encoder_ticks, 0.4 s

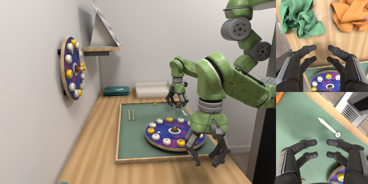R joints 7 -49 77 81 126 140 -8, 363 -231 54, 0 0 -100, -61 80 0, 21, tips 18 -19 131, 18 19 130, -18 19 130, -18 -19 130. L joints 22 -26 84 58 112 157 -100, 431 339 123, 0 0 -100, 98 -18 0, 29, tips 19 23 147, 18 -23 146, -18 -23 146, -18 22 146. Torso joints 696. Base. Camera 643 784 463, -5 -96 -29, -100 6 -2
2125,1489,2924,2971,3483,3639,1958,21,18,-19,131,18,19,130,-18,19,130,-18,-19,130,2298,1750,3007,2708,3326,3834,910,29,19,23,147,18,-23,146,-18,-23,146,-18,22,146,696,0,0,2048

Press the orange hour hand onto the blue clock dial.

2120,1494,2922,2970,3479,3644,1975,21,18,-19,131,18,19,131,-18,19,130,-18,-19,130,2299,1750,3007,2708,3326,3834,910,29,19,22,146,18,-23,147,-18,-23,147,-18,22,146,696,0,0,2048
